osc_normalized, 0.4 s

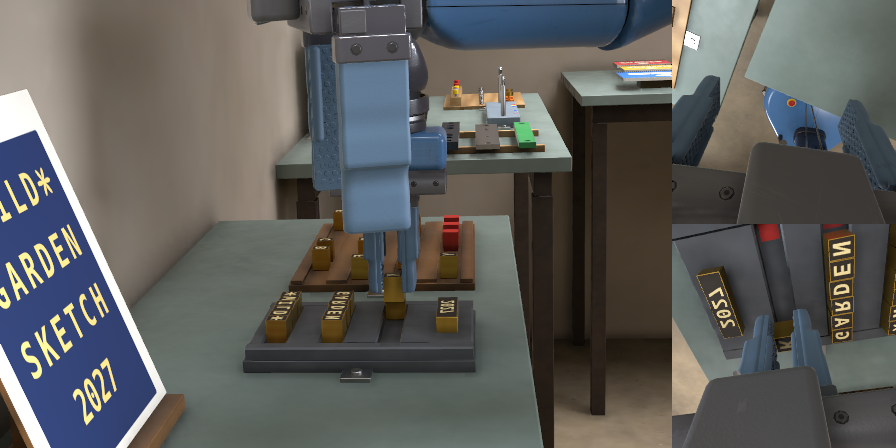R 463 -113 876, 0 0 -100, 97 -26 0, 16. L 550 265 1028, 0 0 -100, 0 -100 0, 94. Base. Camera 630 780 1125, -13 -97 -22, -99 14 -5

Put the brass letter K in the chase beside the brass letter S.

[-0.002, -0.008, -0.103, 0.000, -0.012, 0.000, 1.00, 0.000, 0.000, 0.000, 0.000, 0.000, 0.000, -1.00, 0.000, 0.000, 0.000]
